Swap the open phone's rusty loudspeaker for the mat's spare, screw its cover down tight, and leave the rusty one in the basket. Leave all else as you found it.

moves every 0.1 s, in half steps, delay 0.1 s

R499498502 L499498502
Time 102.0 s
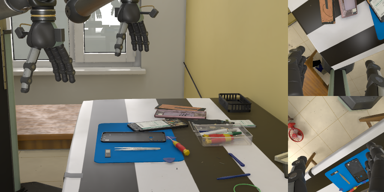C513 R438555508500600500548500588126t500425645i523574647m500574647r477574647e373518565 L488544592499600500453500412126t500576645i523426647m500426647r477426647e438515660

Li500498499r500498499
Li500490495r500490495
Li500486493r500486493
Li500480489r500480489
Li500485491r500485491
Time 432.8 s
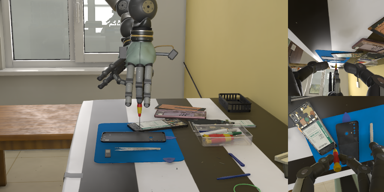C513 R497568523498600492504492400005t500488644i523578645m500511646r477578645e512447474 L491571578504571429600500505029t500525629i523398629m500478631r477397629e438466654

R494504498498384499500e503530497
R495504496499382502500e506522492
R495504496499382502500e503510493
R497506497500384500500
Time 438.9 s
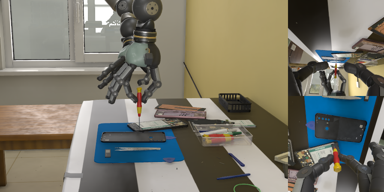C513 R497568522491600501406492467005t500488644i523578645m500511646r477578645e514447466 L491571578504571429600500505029t500525629i523398629m500478631r477397629e438466654

R500504500497384501500e495506528
R498504499499382502500e497520516
R498504499500384500500e498520514
R496504498500384500500e497512516
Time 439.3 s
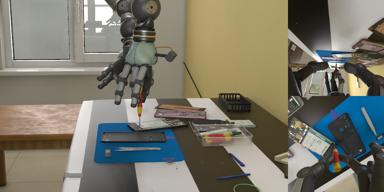C513 R497568522494600493464492407005t500488644i523578645m500511646r477578645e512445473 L491572578503571429600500505029t500525629i523398629m500478631r477397629e438467654

R496504500500384500500e499512513
R496504500500382500500e500518504
R496504498499382502500e505526493
R496504498497384501500e503514497
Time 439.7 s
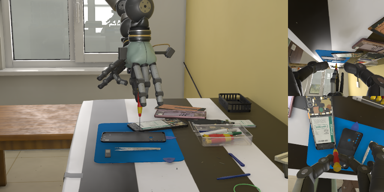C513 R497568523502600492547492412005t500488644i523578645m500511646r477578645e512448475 L491572578504571429600500505029t500525629i523398629m500478631r477397629e438466654

R497504497500384500500e502506494
R495504496500382500500
R495502496500392500500
R497498497500432500500
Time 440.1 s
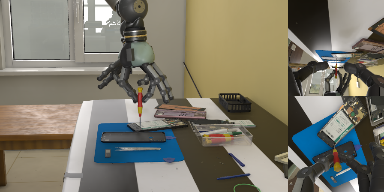C513 R497568523508600496597492479005t500488644i523578645m500511646r477578645e512448474 L491572578503571429600500505029t500525629i523398629m500478631r477397629e438466654

R499494497500482500500
R501492498500544500500
R500490500500592500500
R498494499501610498500
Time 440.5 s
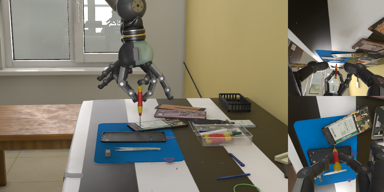C513 R497567523508600497599491494005t500488644i523578645m500511646r477578645e512446474 L491572578503571429600500505029t500525629i523398629m500478631r477397629e438466654

R499498497501616498500
R501498498503616499500
R501498498503616499500
R499500497500616500500e503526482
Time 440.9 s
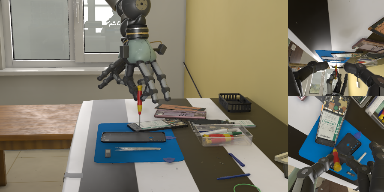C513 R497566523503600492561492422005t500488644i523578645m500511646r477578645e514453471 L491571579504571429600500505029t500525629i523398629m500478631r477397629e438466654

R498500499500616500500
R499498497501614498500
R499498497501614498500
R500498496501616498500e503528467
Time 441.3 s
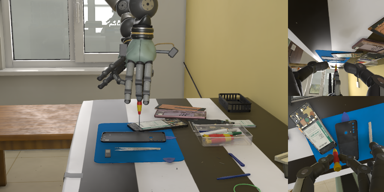C513 R497566523495600493469492405005t500488644i523578645m500511646r477578645e515462463 L491571579504571429600500505029t500525629i523398629m500478631r477397629e438466654

R498498495500614500500e503506473
R497500497500614500500
R496500498501614498500e501524468
R496498498501616498500
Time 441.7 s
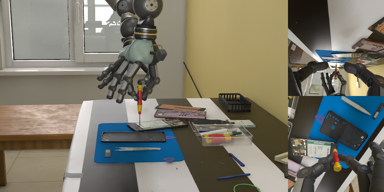C513 R497566522491600499408491462005t500488644i523578645m500511646r477578645e515465456 L491572578503571429600500505029t500525629i523398629m500478631r477397629e438466654

R497498497502616501500
R497498497502616501500e499512471
R495498496501616498500e500500485
R496498498501616498500
